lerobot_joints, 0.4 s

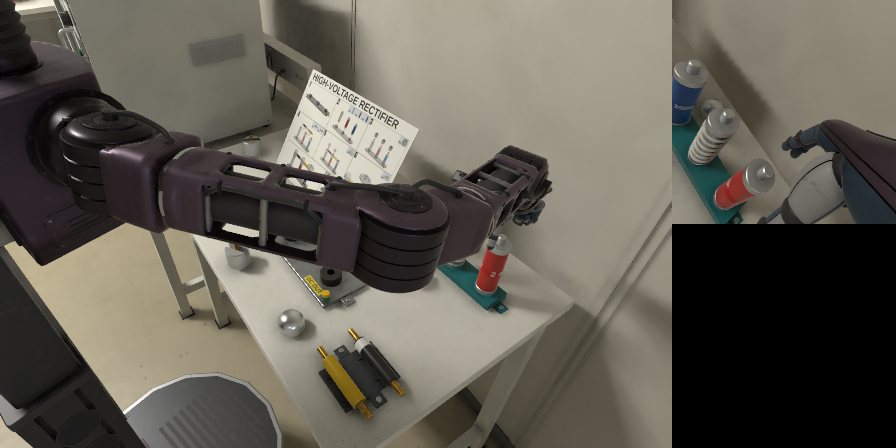R joints 78 70 -89 71 91 -43 -3, 552 -451 196, -1 1 -100, 100 5 -1, 81, tips 13 -8 104, 20 87 105, 5 88 105, -8 34 55, -18 33 50. Torso joints 710. Base. Camera -66 -604 701, 56 50 -66, 66 -75 -1
{"j1.pos": 78.3, "j2.pos": 70.2, "j3.pos": -88.9, "j4.pos": 71.2, "j5.pos": 91.3, "j6.pos": -42.6, "j7.pos": -2.6, "grip.pos": 100, "thumb_x.pos": 12.7, "thumb_y.pos": -8.2, "thumb_z.pos": 104.0, "index_x.pos": 19.9, "index_y.pos": 87.0, "index_z.pos": 105.0, "middle_x.pos": 5.2, "middle_y.pos": 87.6, "middle_z.pos": 105.5, "ring_x.pos": -8.5, "ring_y.pos": 34.1, "ring_z.pos": 55.3, "little_x.pos": -18.1, "little_y.pos": 32.7, "little_z.pos": 50.4, "t1.pos": 709.7, "forward.pos": 0.0, "left.pos": 0.0, "turn_left.pos": 0.0}

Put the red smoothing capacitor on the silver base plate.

{"j1.pos": 80.1, "j2.pos": 63.5, "j3.pos": -90.2, "j4.pos": 62.1, "j5.pos": 91.5, "j6.pos": -42.9, "j7.pos": -2.0, "grip.pos": 100, "thumb_x.pos": 12.7, "thumb_y.pos": -8.2, "thumb_z.pos": 104.2, "index_x.pos": 19.9, "index_y.pos": 86.6, "index_z.pos": 105.4, "middle_x.pos": 5.2, "middle_y.pos": 88.5, "middle_z.pos": 105.3, "ring_x.pos": -8.5, "ring_y.pos": 34.2, "ring_z.pos": 55.2, "little_x.pos": -17.9, "little_y.pos": 32.7, "little_z.pos": 50.6, "t1.pos": 709.8, "forward.pos": 0.0, "left.pos": 0.0, "turn_left.pos": 0.0}
